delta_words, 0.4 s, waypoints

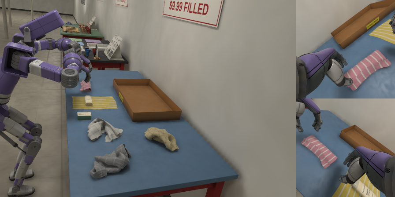R -419 576 1648, -13 99 4, 85 9 51, 39, tips 15 20 124, 21 74 126, 4 74 125, -13 74 122. L -457 580 1879, -4 100 -8, -98 -6 -17, 48, tips 15 -15 124, 21 -78 126, 4 -78 125, -13 -78 121. Base. Camera 694, 5 37 93, 99 -12 0

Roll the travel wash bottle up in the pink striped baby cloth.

R right 0 open 1t500500500i500500500m500500500r500500500 L right 42 down 22 near 17 tipaway 2 ccw 6 tipright 2 open 10t500505500i500495500m500495500r500495500 B500500500
